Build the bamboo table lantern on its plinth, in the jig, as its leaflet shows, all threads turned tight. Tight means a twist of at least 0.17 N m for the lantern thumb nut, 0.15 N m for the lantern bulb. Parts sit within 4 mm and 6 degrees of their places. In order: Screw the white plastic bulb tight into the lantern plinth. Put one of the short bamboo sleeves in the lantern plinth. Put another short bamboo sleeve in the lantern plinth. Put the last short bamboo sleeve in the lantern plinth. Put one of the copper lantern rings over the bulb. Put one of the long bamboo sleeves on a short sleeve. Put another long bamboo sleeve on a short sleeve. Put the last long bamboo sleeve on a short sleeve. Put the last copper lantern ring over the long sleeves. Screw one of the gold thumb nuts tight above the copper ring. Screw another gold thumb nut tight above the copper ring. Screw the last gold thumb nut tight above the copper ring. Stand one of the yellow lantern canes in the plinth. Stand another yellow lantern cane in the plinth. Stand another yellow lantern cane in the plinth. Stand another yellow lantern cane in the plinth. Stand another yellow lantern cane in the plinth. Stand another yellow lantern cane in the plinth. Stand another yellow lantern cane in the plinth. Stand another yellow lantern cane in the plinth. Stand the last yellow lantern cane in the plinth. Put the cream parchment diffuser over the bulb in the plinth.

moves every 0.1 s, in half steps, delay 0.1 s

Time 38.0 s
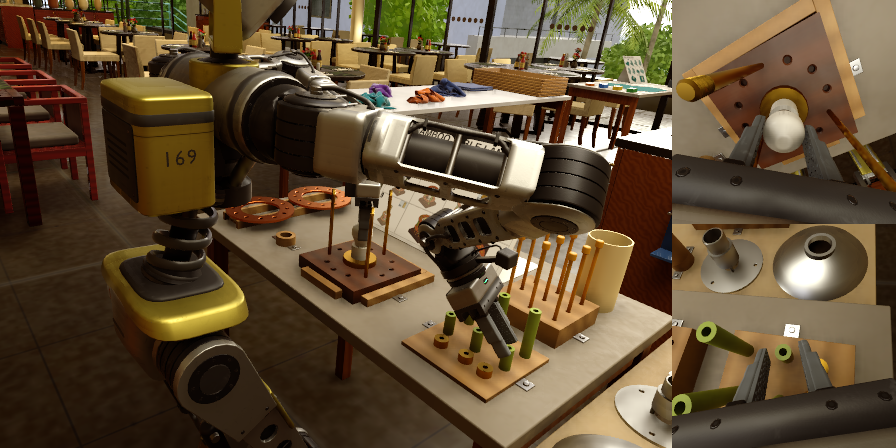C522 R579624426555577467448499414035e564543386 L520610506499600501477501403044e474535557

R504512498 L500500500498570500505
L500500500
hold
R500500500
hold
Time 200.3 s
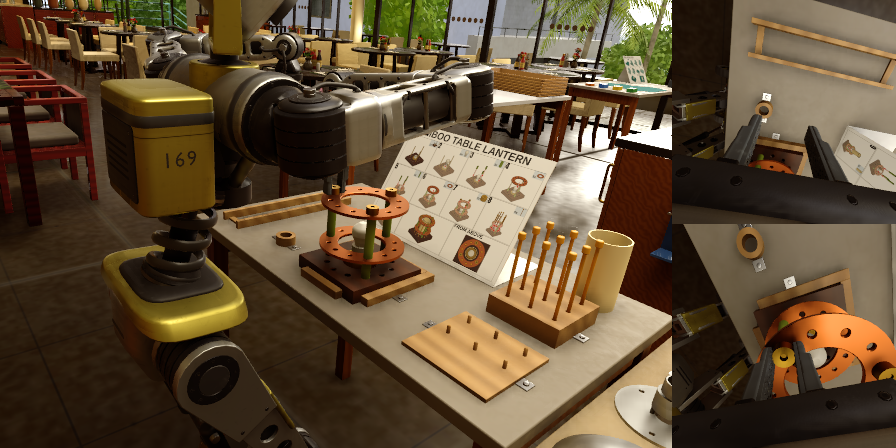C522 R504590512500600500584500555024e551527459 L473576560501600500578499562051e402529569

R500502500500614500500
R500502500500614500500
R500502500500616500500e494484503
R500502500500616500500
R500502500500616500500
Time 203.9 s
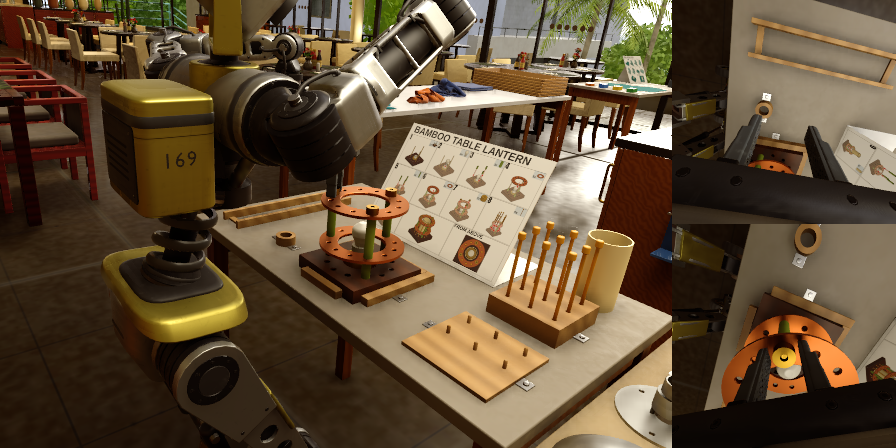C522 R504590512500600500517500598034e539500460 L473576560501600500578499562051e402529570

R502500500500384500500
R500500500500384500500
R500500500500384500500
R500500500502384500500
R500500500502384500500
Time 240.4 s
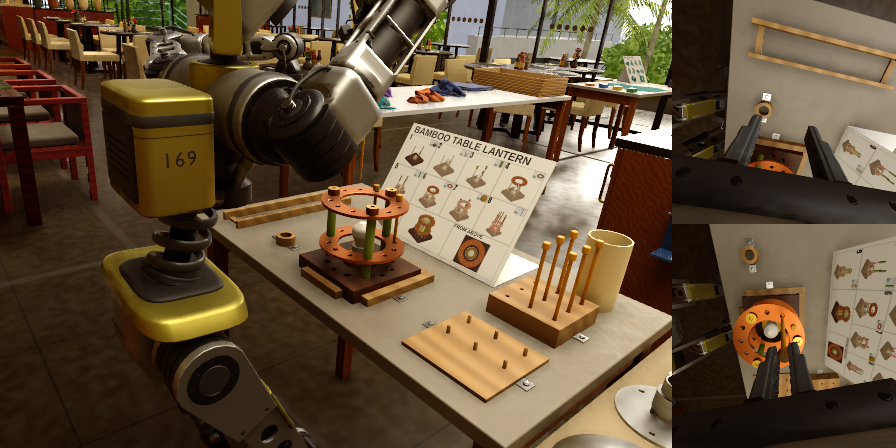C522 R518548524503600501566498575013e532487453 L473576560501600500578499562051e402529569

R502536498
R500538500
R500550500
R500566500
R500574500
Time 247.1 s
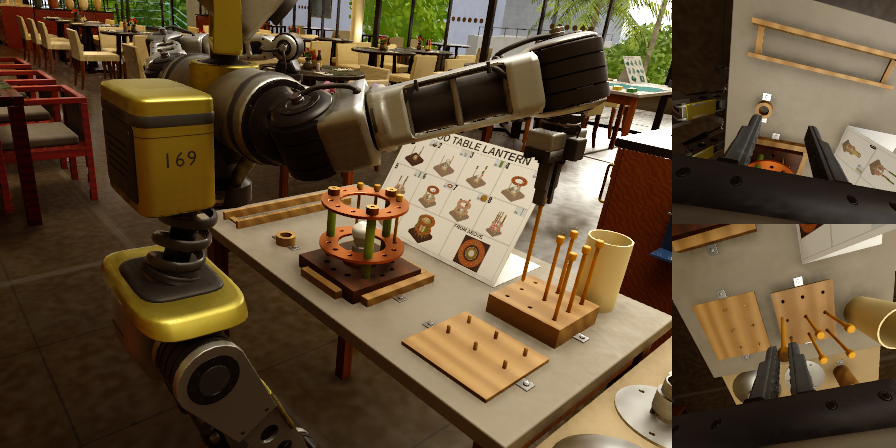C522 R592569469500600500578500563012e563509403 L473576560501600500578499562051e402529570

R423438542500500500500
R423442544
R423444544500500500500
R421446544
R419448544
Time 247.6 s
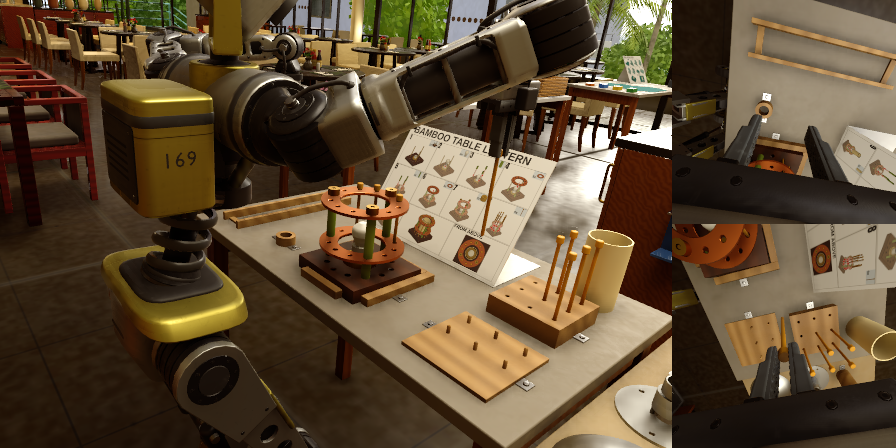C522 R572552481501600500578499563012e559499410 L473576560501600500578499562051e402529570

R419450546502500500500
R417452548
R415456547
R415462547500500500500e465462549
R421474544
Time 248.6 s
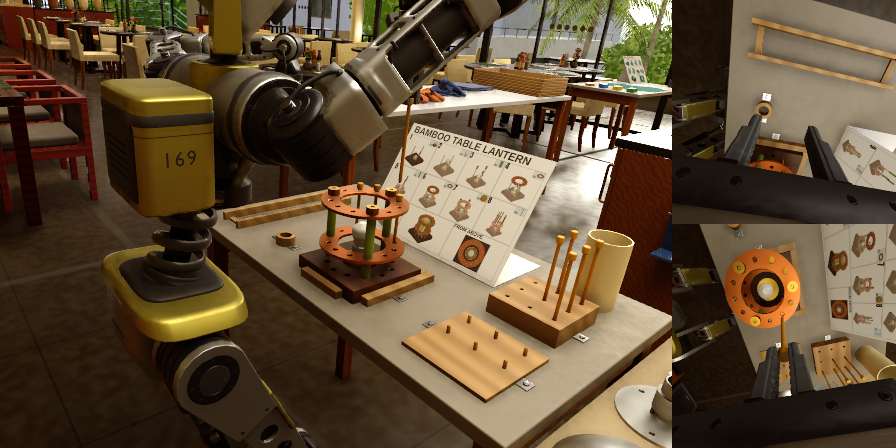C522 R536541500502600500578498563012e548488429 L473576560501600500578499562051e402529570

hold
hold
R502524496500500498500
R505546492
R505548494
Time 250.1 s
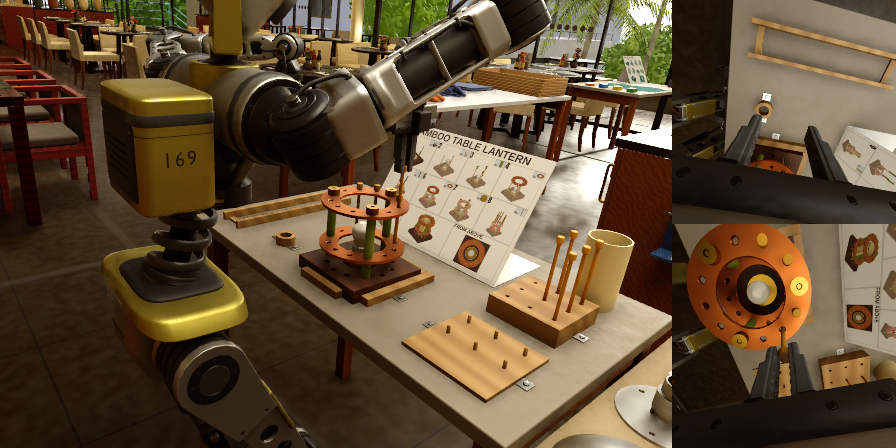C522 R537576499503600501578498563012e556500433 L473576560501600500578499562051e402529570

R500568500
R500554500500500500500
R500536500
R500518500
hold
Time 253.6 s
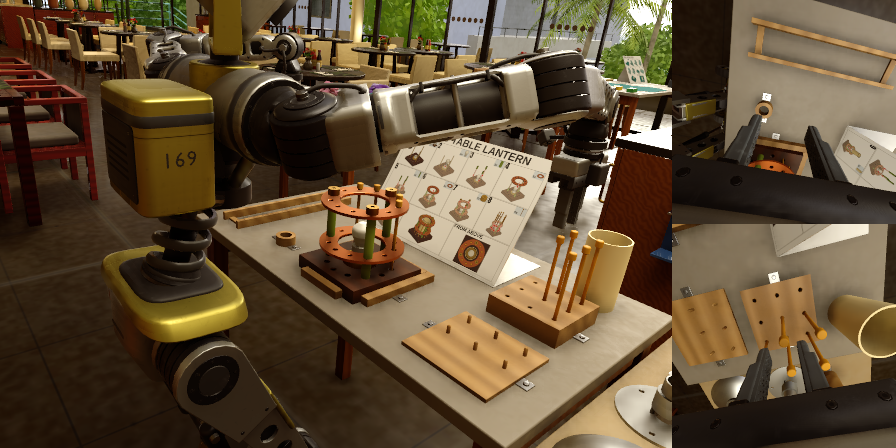C522 R610584472500600500578500563031e567519415 L473576560501600500578499562051e402529570

R500546500
R500532500
R500516500
hold
hold
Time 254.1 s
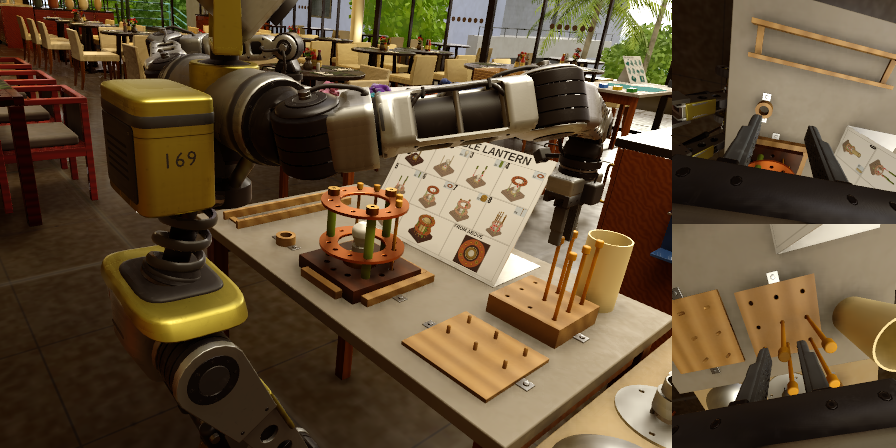C522 R610593472500600500578500563031e568522416 L473576560501600500578499562051e402529570

R500500500500500500469
hold
hold
hold
R500496500
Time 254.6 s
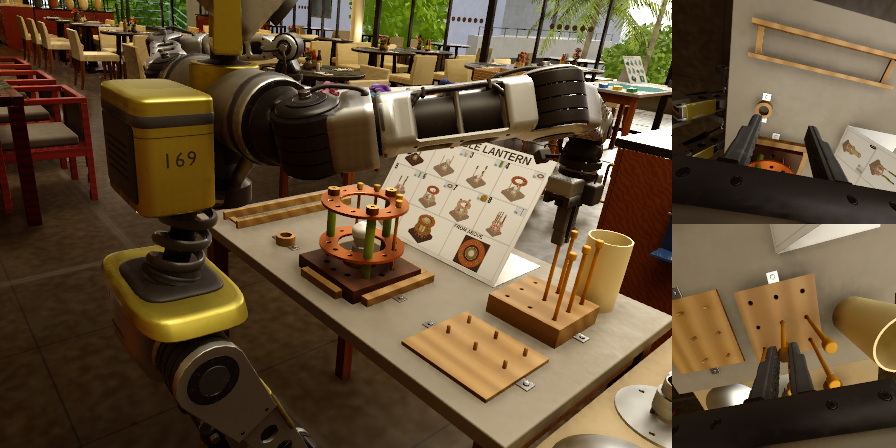C522 R610593472500600500578500563013e568522416 L473576560501600500578499562051e402529570

R500474500
R500450502
R498436504e492466503
R491432507500498500500
R468432517500492500500
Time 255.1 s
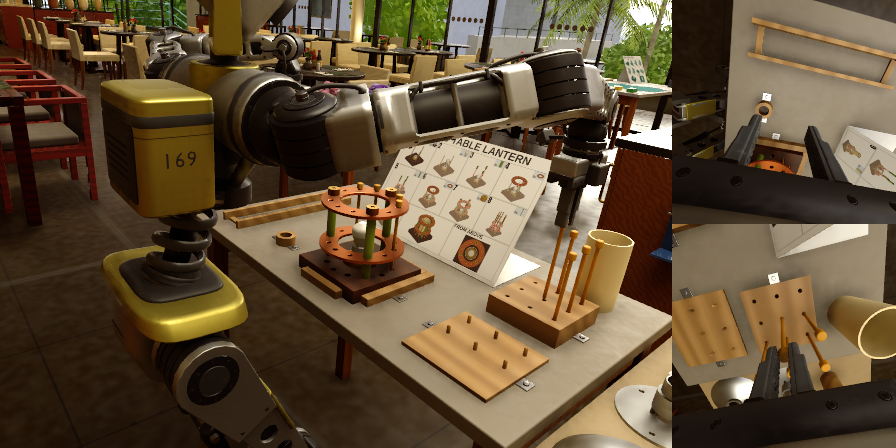C522 R609581473500600500577500563012e566516415 L473576560501600500578499562051e402529570

R441436528500482500500
R424440534500472500500
R418446538500466500500
R417452540500462500500
R415456539500462502500
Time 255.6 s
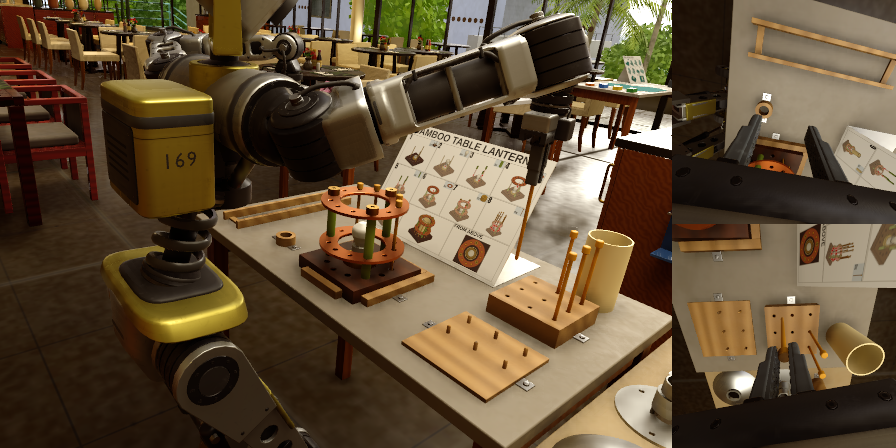C522 R590565481501600500558499581012e563507414 L473576560501600500578499562051e402529570

R413456539500462502500
R413458539500462500500
R413460541500462500500
R413462541500462500500
R413462541502462500500e481472532
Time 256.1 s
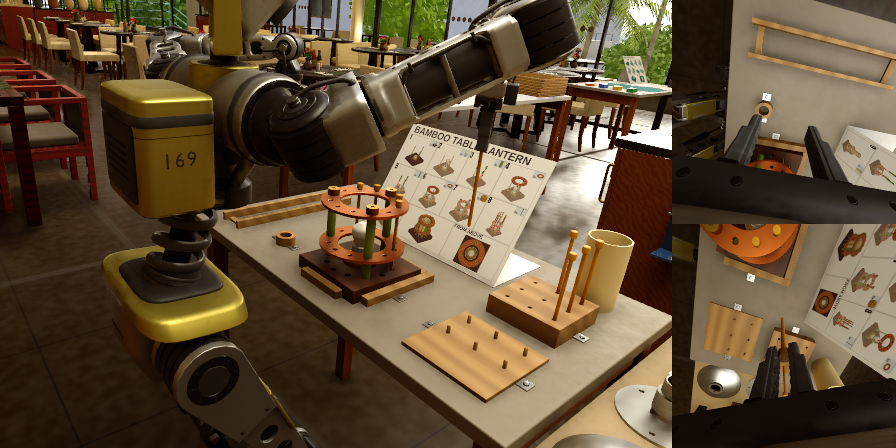C522 R569555491501600501530499595012e560502419 L473576560501600500578499562051e402529570

R411464541502462502500e478472534
R411466541502462502500
R411468541500462500500
R411468541500462500500
R411468541502462500500
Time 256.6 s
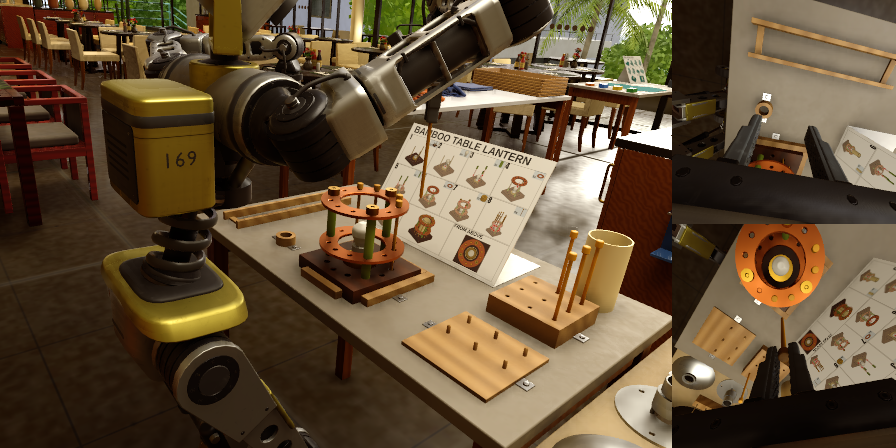C522 R543545503500600501491499600012e552494431 L473576560501600500578499562051e402529570

R411470543502462500500
R409472543500462500500
R407476543500464502500
R407480543502466502500
R415490539502476500500
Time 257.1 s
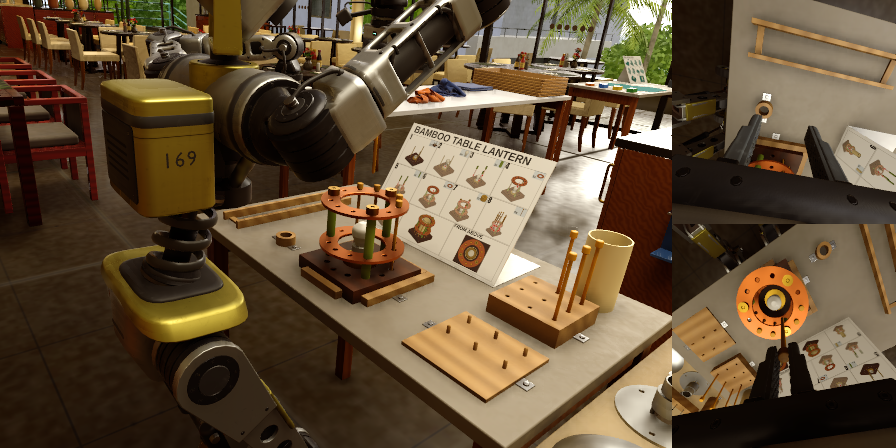C522 R518537515499600502458498591012e542491446 L473576560501600500578499562051e402529570

R428502533500486500500
R458520520500492500500
R483530508
R498522502502500502500
hold
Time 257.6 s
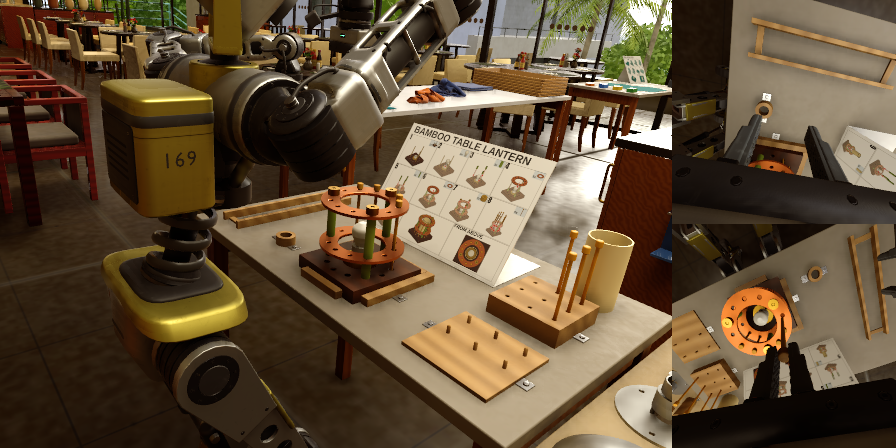C522 R508542519499600502451497587012e538492452 L473576560501600500579499562051e402529570

hold
hold
R504524500
R508546503
R508550503
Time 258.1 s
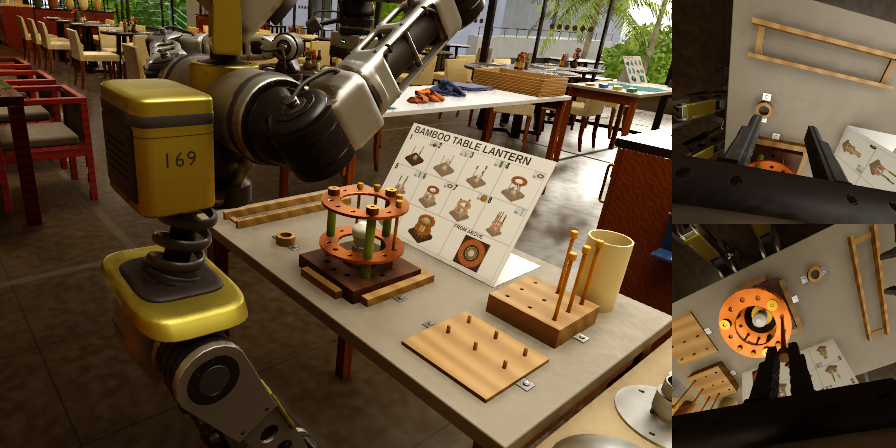C522 R509546520499600503451497587012e540494453 L473576560501600500578499562051e402529569

R504540502
R500534500
R500538500
R500552500e505512507
R500564500
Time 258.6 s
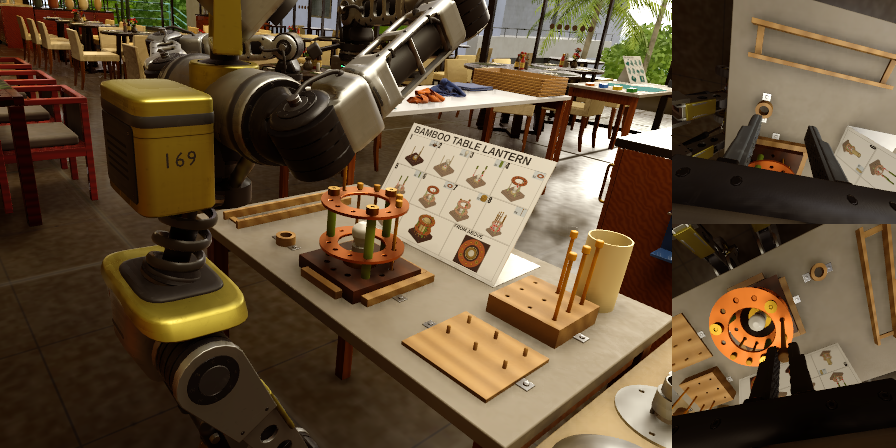C522 R509558520499600503451497587012e542497454 L473576560501600500578499562051e402529569

R500572500
R500574500
R500574500
R500574500
R500572500
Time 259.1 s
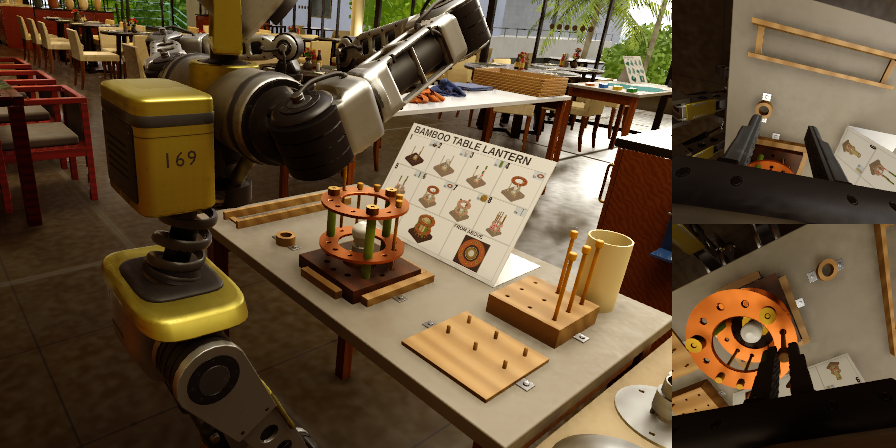C522 R509578520499600502451497587012e544505458 L473576560501600500578499562051e402529569

R500568500
R500554500
R500536500
R500518500
hold
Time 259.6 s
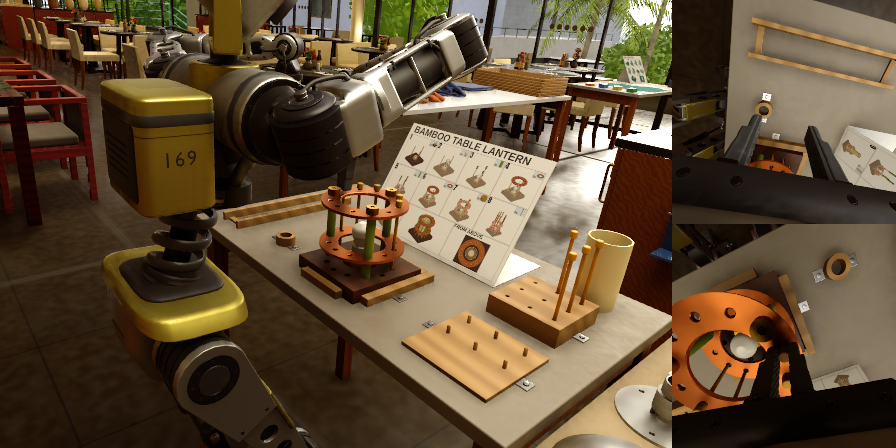C522 R509590520499600503451497587012e545511460 L473576560501600500578499562051e402529569

hold
R502502500500500500512
hold
hold
hold
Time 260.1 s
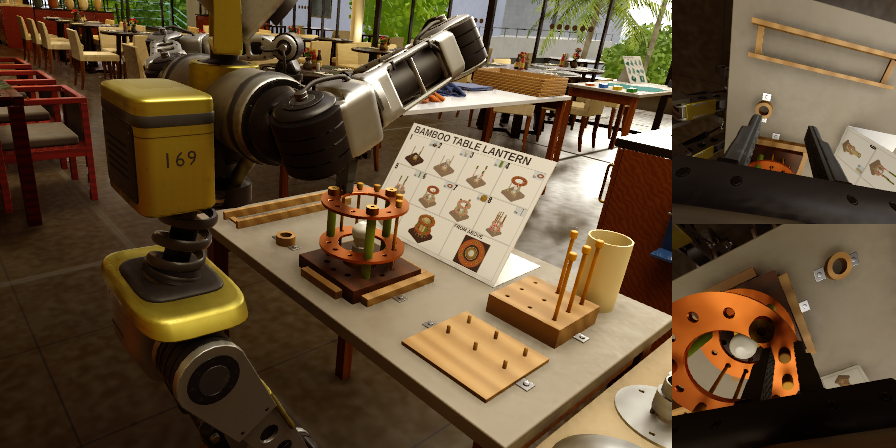C522 R510590520499600502451497587024e545511460 L473576560501600500578499562051e402529570

R500486500
R502462500
R523448492
R554450480
R582460470
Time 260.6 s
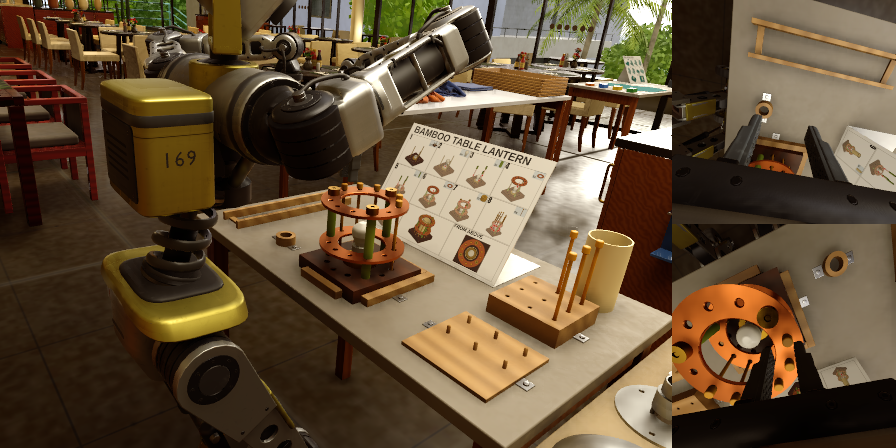C522 R513582519499600503451497587024e546508458 L473576560501600500578499562051e402529569

R598470464498500500500
R603480460
R605484461
R607486461498500500503
R607490461
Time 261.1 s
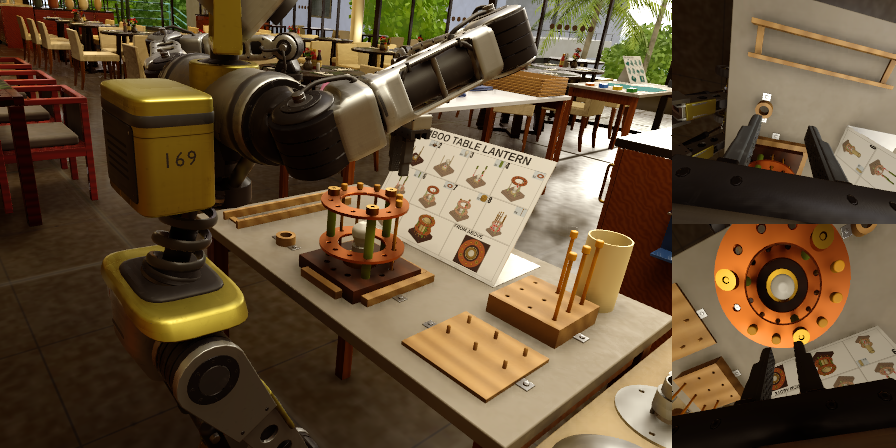C522 R542575508499600502451498587027e558507438 L473576560501600500578499562051e402529569

R606492463e519506450
R607494461
R607494461500500498500
R605498461
R604500463498500498504
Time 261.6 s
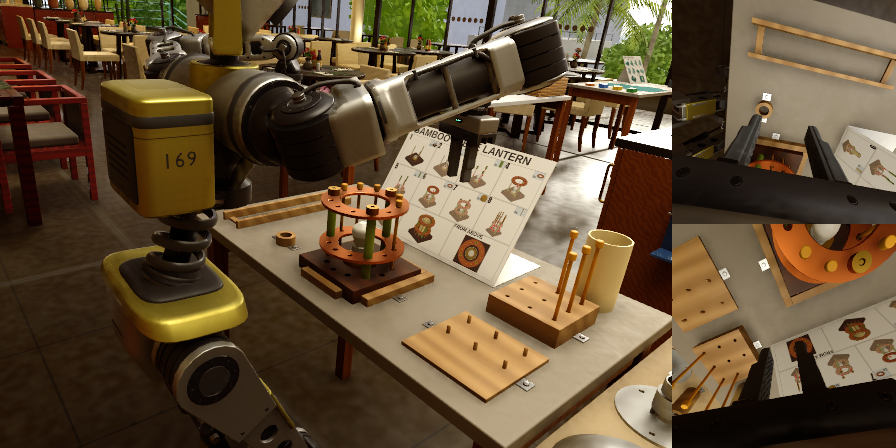C522 R568574498499600502451498587027e562510427 L473576560501600500578499562051e402529569

R607500461
R607502461498500498503
R607504461
R606508463
R606512463
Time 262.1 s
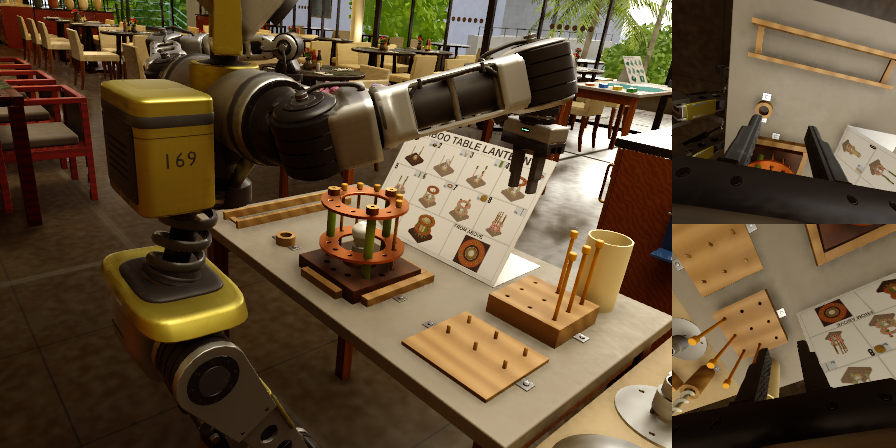C522 R600574487500600500451499587032e565516424 L473576560501600500578499562051e402529569

R598518464
R590524467
R567532477
R535540490
R512534499
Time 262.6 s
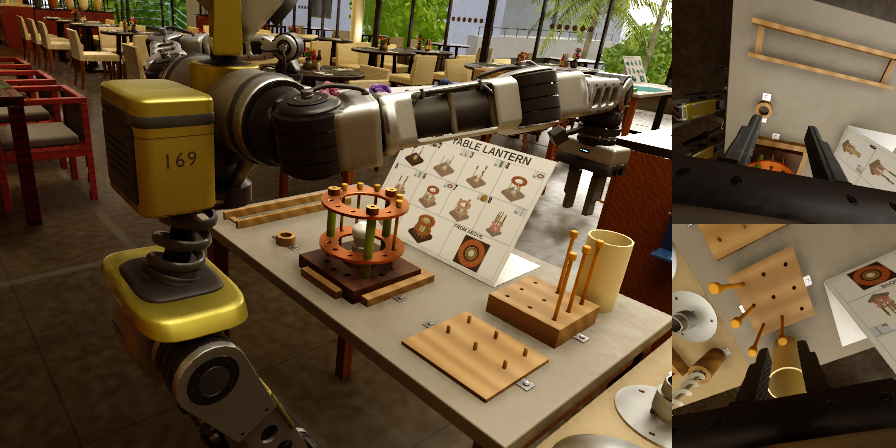C522 R619582479499600500451499587032e565526432 L473576560501600500578499562051e402529570

hold
hold
hold
hold
R500524500
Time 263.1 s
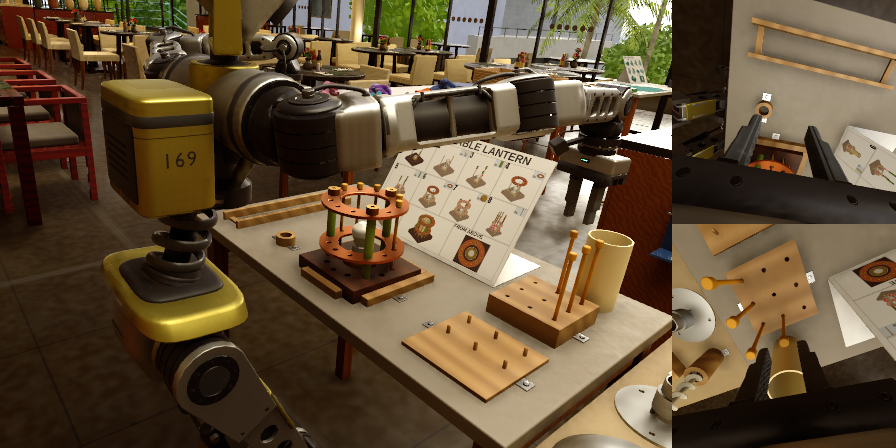C522 R620584480500600500451500587032e566527432 L473576560501600500578499562051e402529570

R500544502
R500548500
R500534502
R498518500
hold
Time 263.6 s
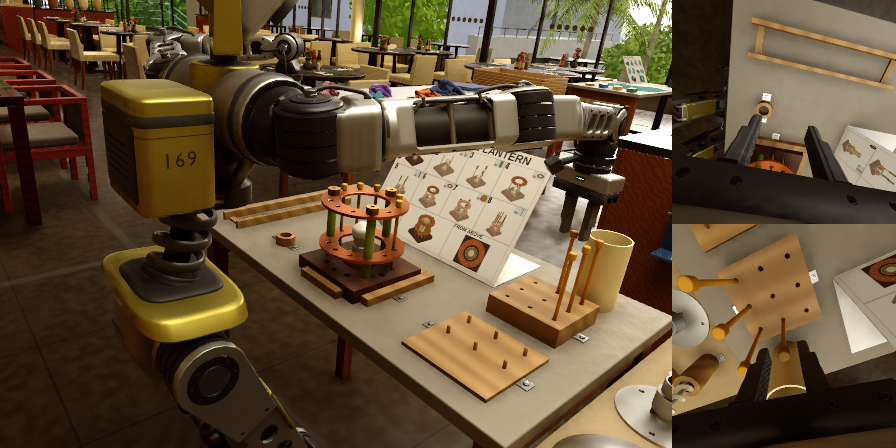C522 R620593480500600500451500587032e566531432 L473576560501600500578499562051e402529570

hold
R500498500498500500468
hold
R500500500500500500500
hold
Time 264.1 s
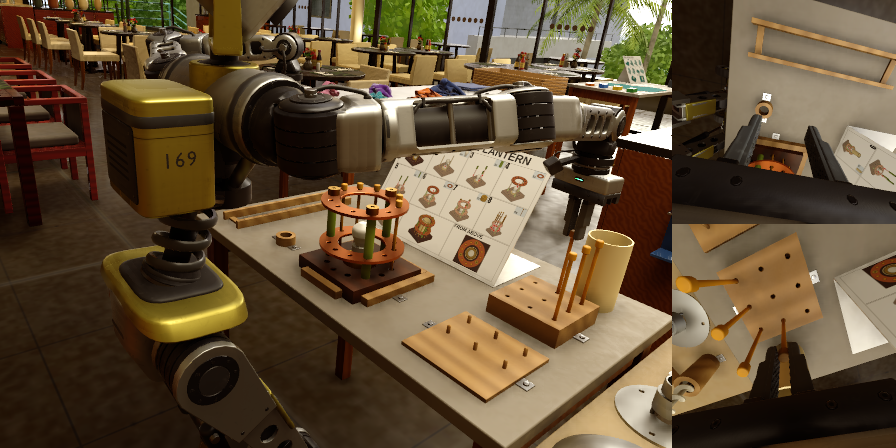C522 R620593480500600499451501587013e566531432 L473576560501600500578499562051e402529570

R500496500
R502476502
R502450502
R498436502
R490432503
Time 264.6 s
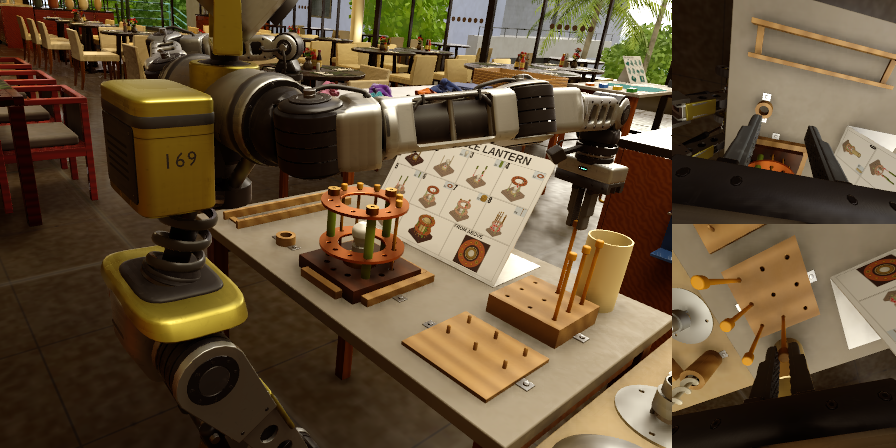C522 R620584480500600500451500587013e565527432 L473576560501600500578499562051e402529570

R467432505e497448474
R441430506
R423432508
R413436509
R408442511
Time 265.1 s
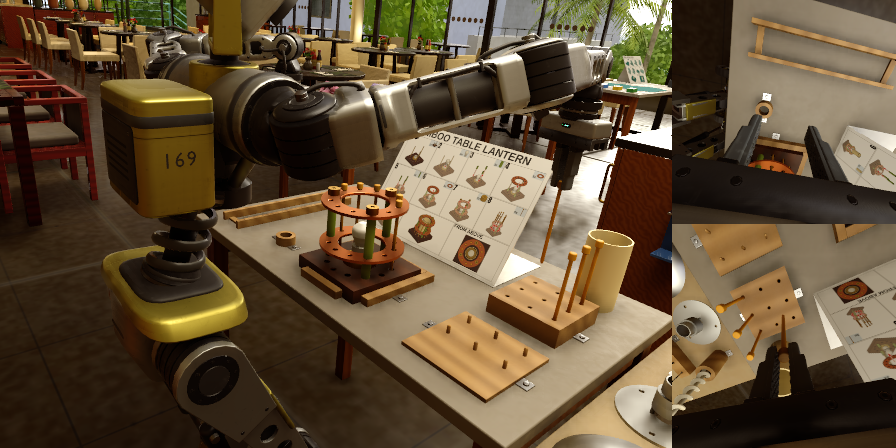C522 R604566482501600500451500587013e564513421 L473576560501600500578499562051e402529570

R406446512500500500500
R404448512
R402450512
R402452512
R400454514502500500500
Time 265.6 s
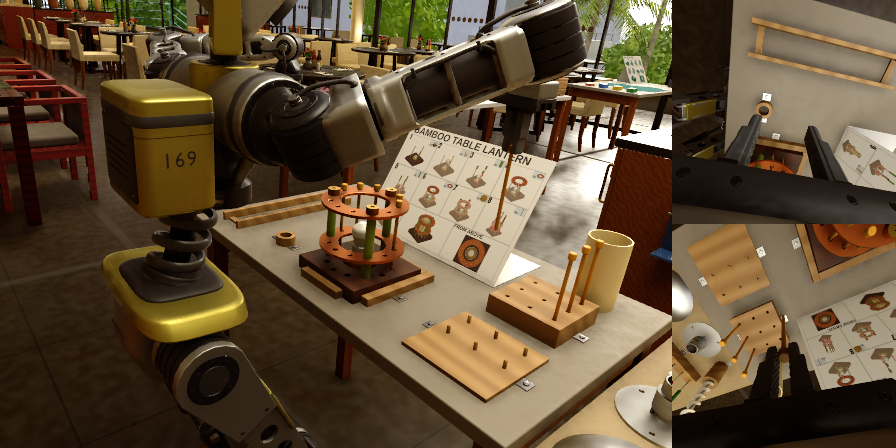C522 R578552485502600500451501587013e561503415 L473576560501600500578499562051e402529570

R400456514
R400458514
R400460514e475462511
R398462511
R396466511
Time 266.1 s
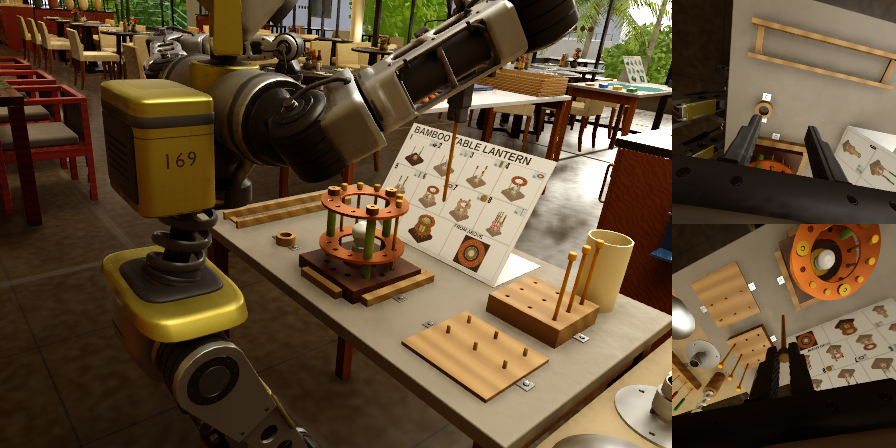C522 R552541488502600501451500587013e555493416 L473576560501600500578499562051e402529570

R398472511500500500500
R410486513
R429500511
R457518506
R484528500
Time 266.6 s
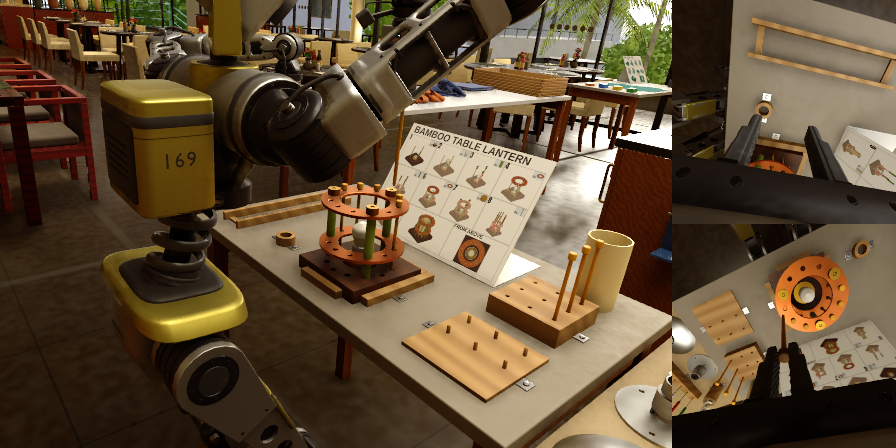C522 R530539491503600501451500587013e550488421 L473576560501600500578499562051e402529570

R498522500
hold
hold
hold
R504524502
R508546505
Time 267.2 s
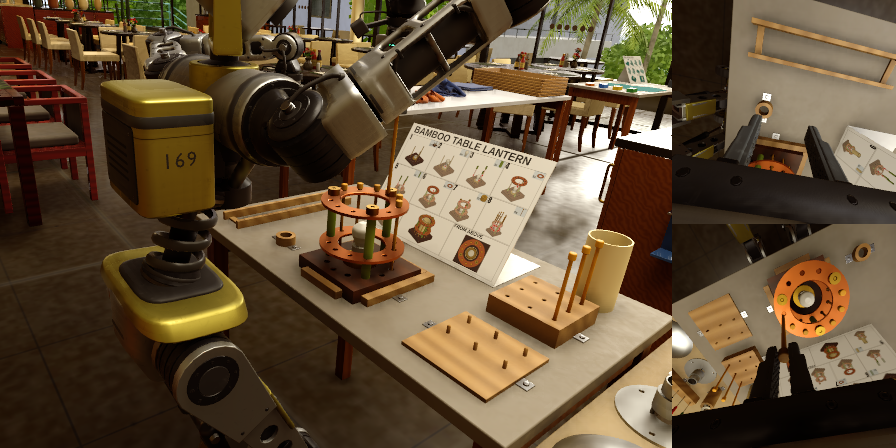C522 R530542491502600501451500587013e551489422 L473576560501600500578499562051e402529570

R508548503500500498500
R504538502
R500534500e504504502
R500538500
R500552500
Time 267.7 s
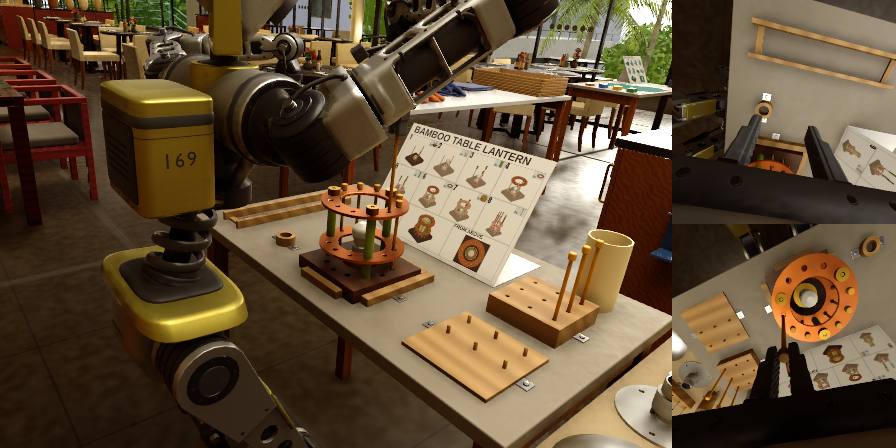C522 R531554491503600501452500587013e553492423 L473576560501600500578499562051e402529570

R500566500
R500572500
R500574500
R500574500
R500572500
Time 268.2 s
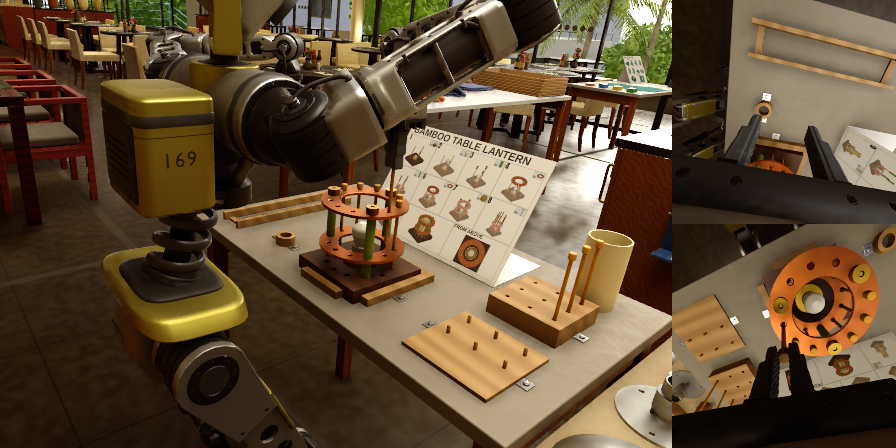C522 R531570491503600501452501587013e556497426 L473576560501600500578499562051e402529570

R500572500
R500568500e508522519
R500554500502500500500e504516517
R500536500
R500518500
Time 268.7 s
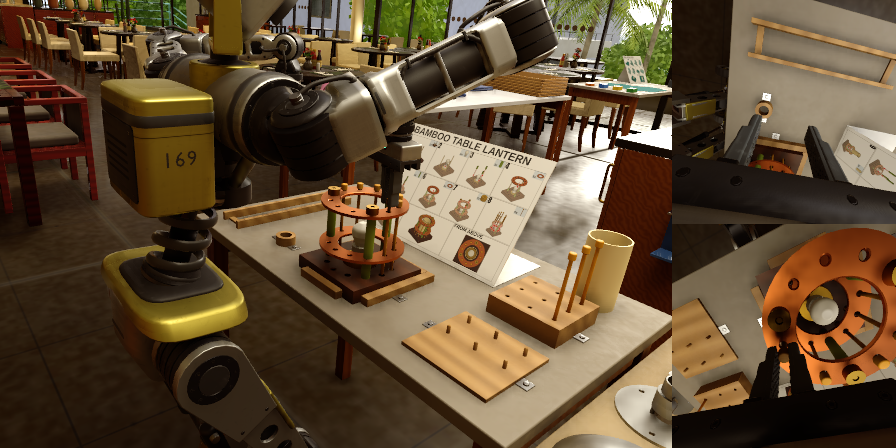C522 R531588491503600501452500587013e559504431 L473576560501600500578499562051e402529570

hold
hold
R500502500500500500512
hold
hold
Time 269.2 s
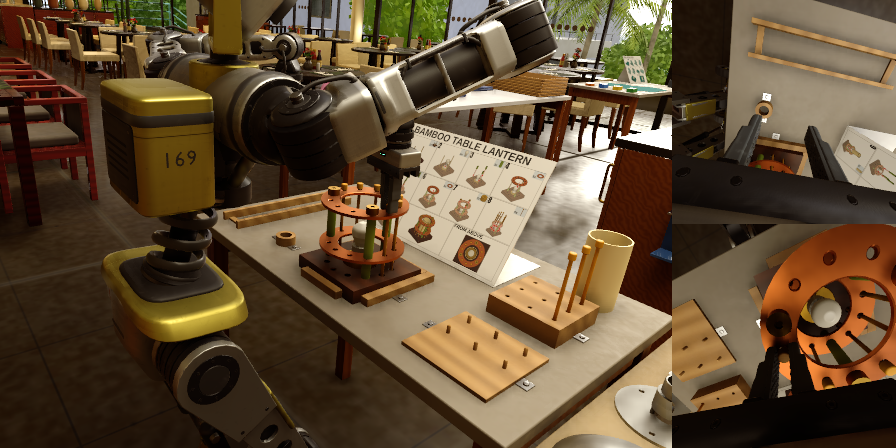C522 R531590491503600502452500587025e559505432 L473576560501600500578499562051e402529570

hold
R502486500
R502462498
R519448492500498500500
R544448479500494500500
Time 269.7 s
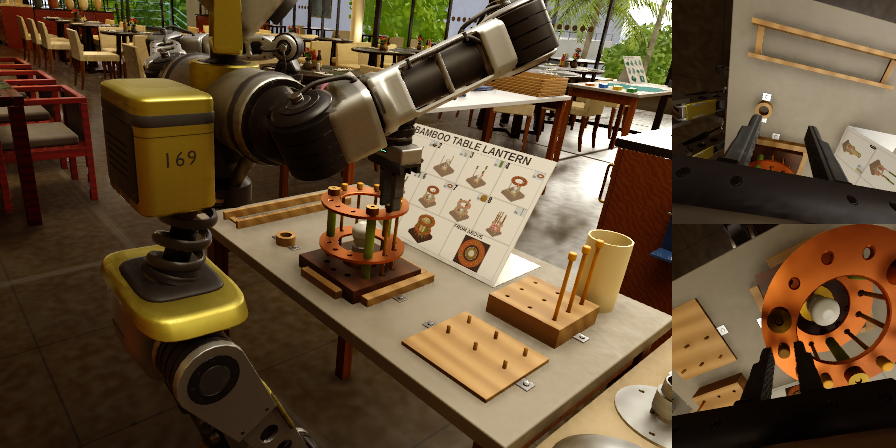C522 R532585491503600502451500587025e559503428 L473576560501600500578499562051e402529570

R570456467498488502500
R585466459498484502500
R591476455500480500503
R593482453500480500500
R595488454498480500500
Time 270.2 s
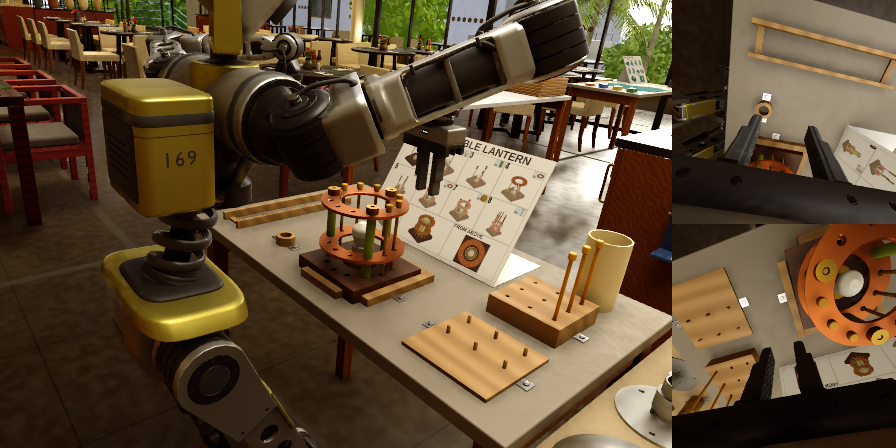C522 R550576483502600502442500581027e562505413 L473576560501600500578499562051e402529569

R595492454498480500500e501514450
R595494454498480500500
R595494456498480500500
R595500454498480500504
R595504454498480500500
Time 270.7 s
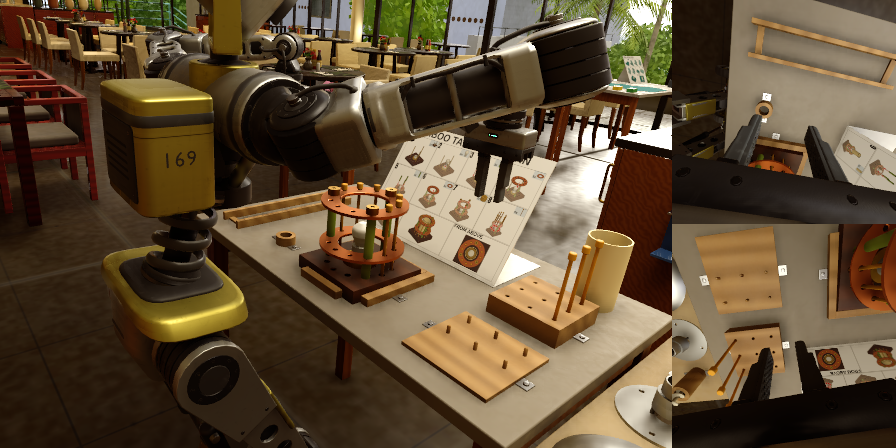C522 R578574469501600501426500568028e563511398 L473576560501600500578499562051e402529569

R595506454500480500500
R593510455500480500500
R587518457498482500500
R578528462498486500500
R557536474498490498500
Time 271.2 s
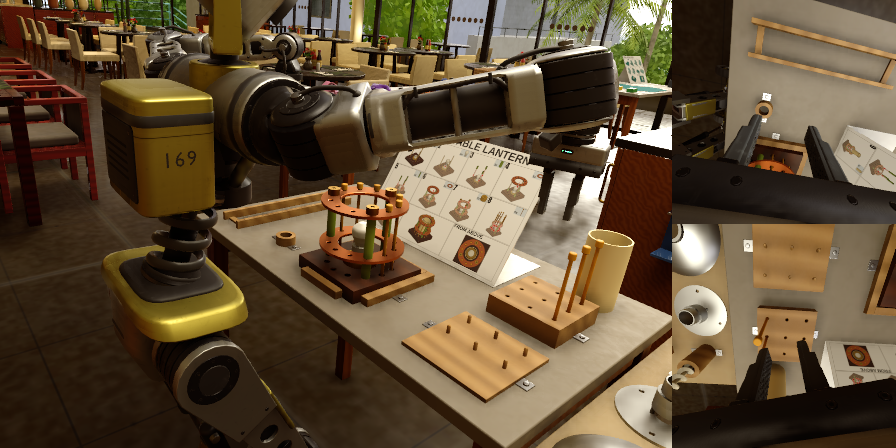C522 R600576458500600500417500555032e564516396 L473576560501600500578499562051e402529569

R530540487500496498500
R508532497e502506502
R500516500
hold
hold
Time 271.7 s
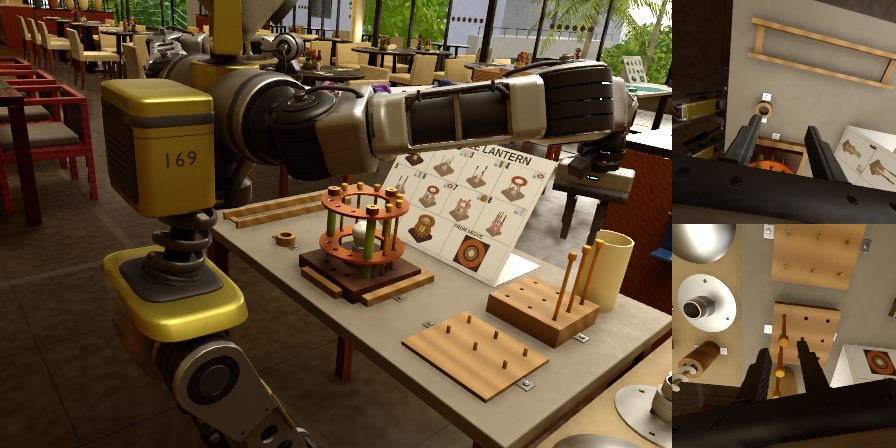C522 R608584454500600500414500552032e565519397 L473576560501600500578499562051e402529569

hold
R500522500
R500544498
R500548498
R500534500
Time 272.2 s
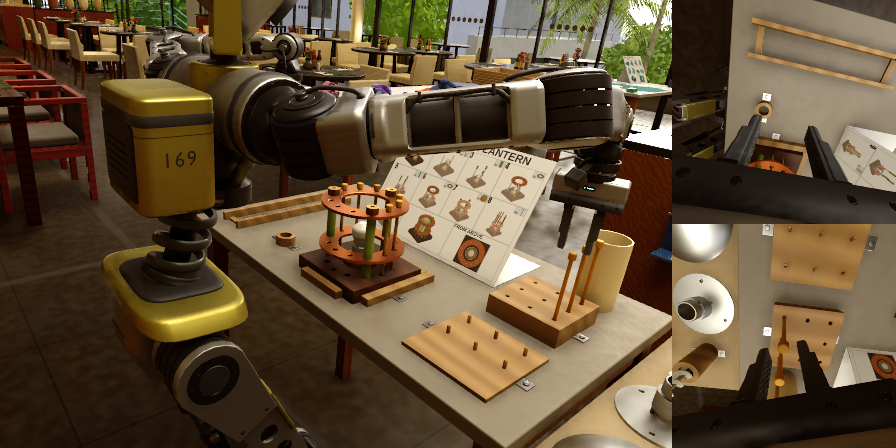C522 R608591454500600500414500552032e566522397 L473576560501600500578499562051e402529570

R498516500
R500506500
R500500500
R500500500500500500469
hold
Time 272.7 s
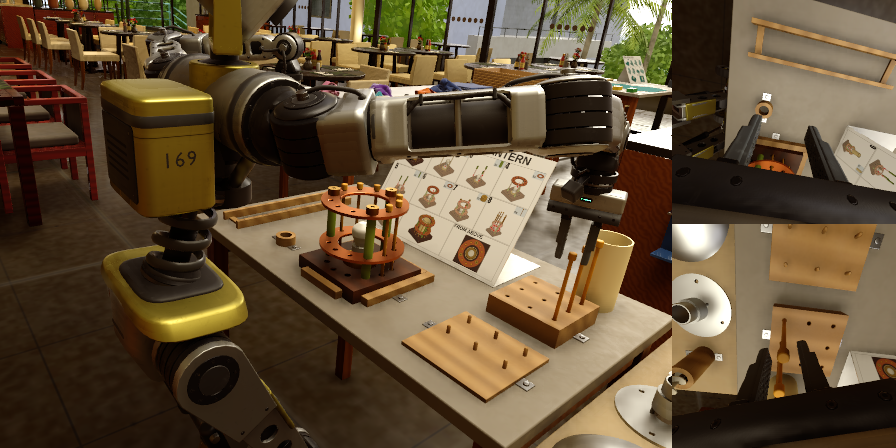C522 R608593454500600500414500552029e566523397 L473576560501600500578499562051e402529570

hold
hold
R500496500
R500474500
R500450502
R498436502
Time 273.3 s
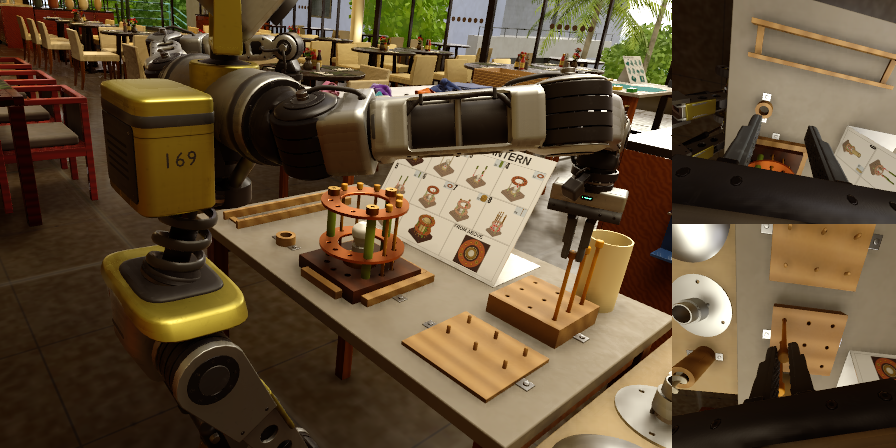C522 R608590454500600500414500552012e566521396 L473576560501600500578499562051e402529570

R491436505
R468436515
R443436528e488464497
R424440534
R416446537
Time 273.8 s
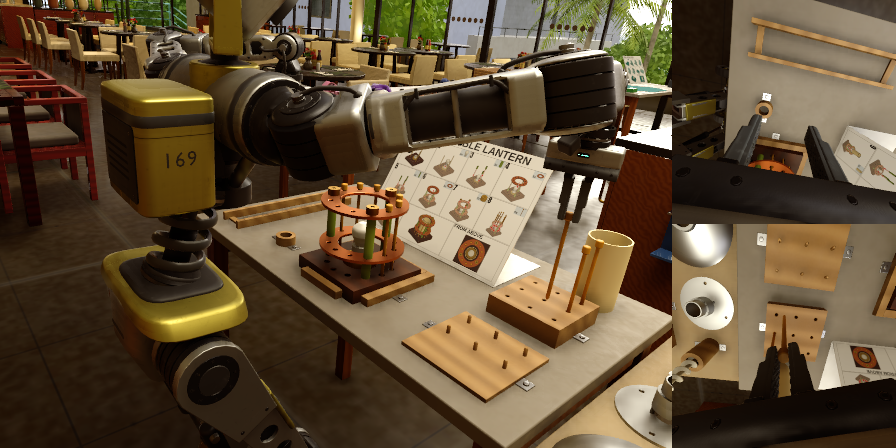C522 R600572458501600500414500552012e563513395 L473576560501600500578499562051e402529570

R411450539
R409454541500500500500
R409456543
R409458543e489462525
R407458543
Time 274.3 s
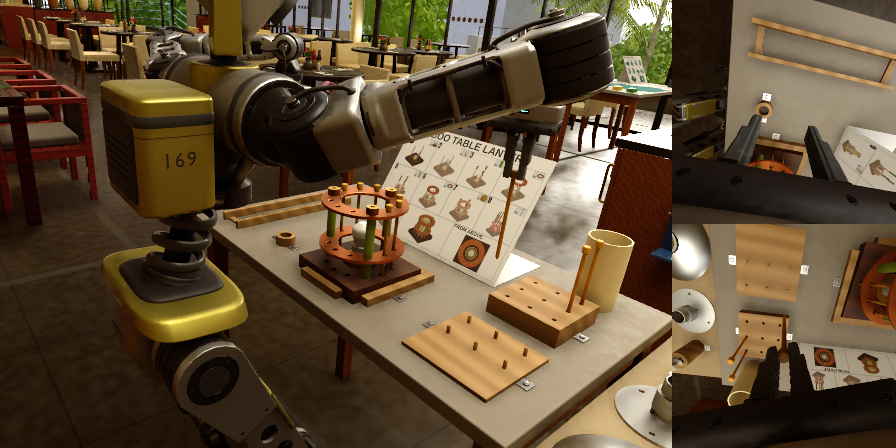C522 R576559469501600500414501552012e561505399 L473576560501600500578499562051e402529570

R407460541
R407462541
R407464543500500500500
R407464545e477458548
R407464545e471458549
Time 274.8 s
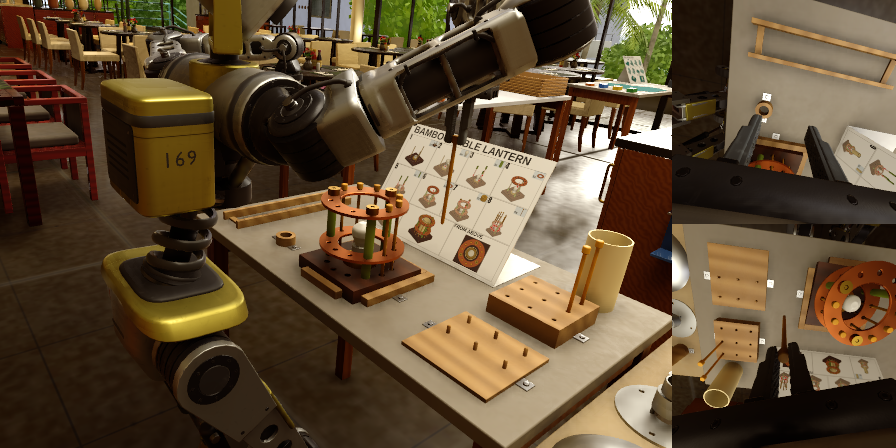C522 R551549480502600500414501552012e556495410 L473576560501600500578499562051e402529570

R405466542e469462551
R405470542502500500500e466464555
R405470544
R403472544
R403476544
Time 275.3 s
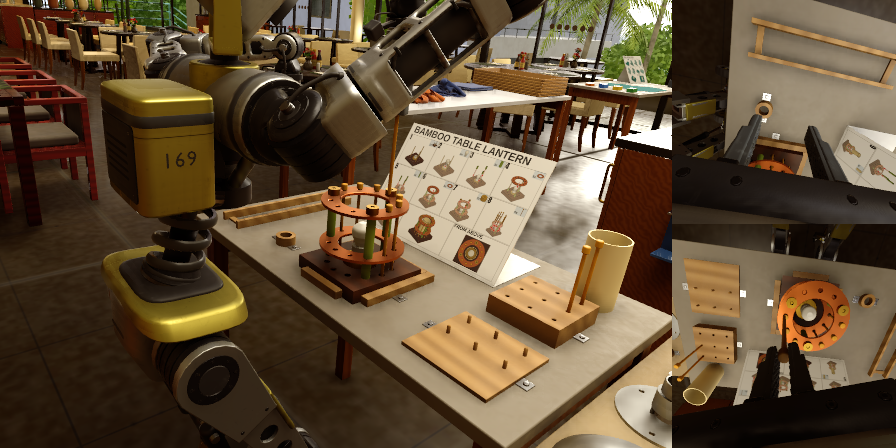C522 R525540492502600501415501552012e546485425 L473576560501600500578499562051e402529570

R405482542
R416492537
R430504531
R460518520
R485528508
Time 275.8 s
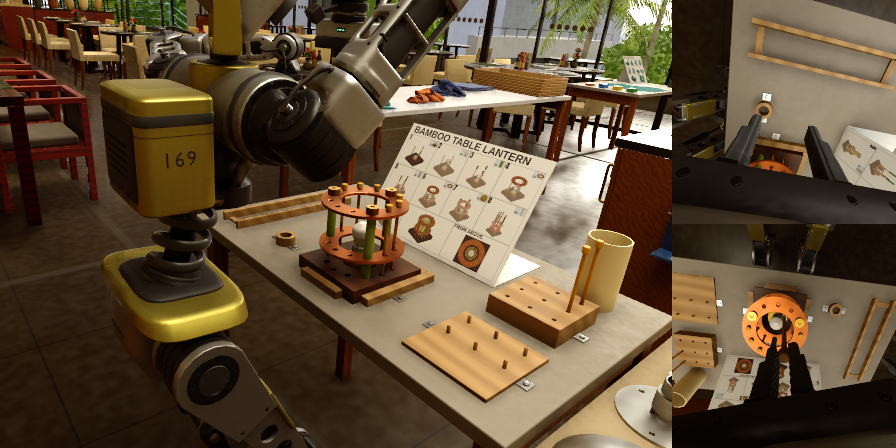C522 R503538502502600501414501552012e536481439 L473576560501600500578499562051e402529570

R498522500
hold
R500500500
hold
R502504502e494496499
